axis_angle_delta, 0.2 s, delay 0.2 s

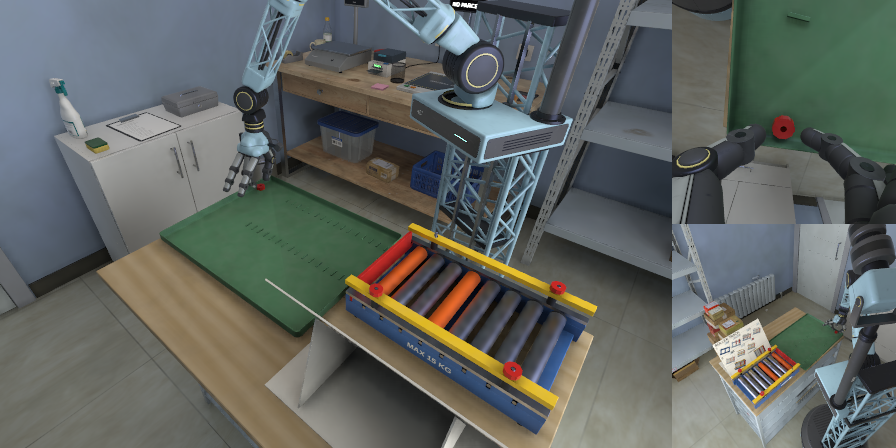R 672 -236 47, 4 3 -100, 80 60 5, 39, tips 0 -33 176, 30 124 157, 0 30 178, -30 125 157. Base. Camera 860 931 715, -30 -74 -60, -93 38 0

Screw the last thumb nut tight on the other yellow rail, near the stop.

position: 0.0 0.0 -1.6; rotation: -0.26 -0.95 0.18 0.1; gripper: 4.0; thumb: 0.0 0.0 0.0; index: 0.0 0.1 -0.1; middle: 0.0 0.1 0.0; ring: 0.0 0.0 0.0
base: 0.0 0.0 0.0
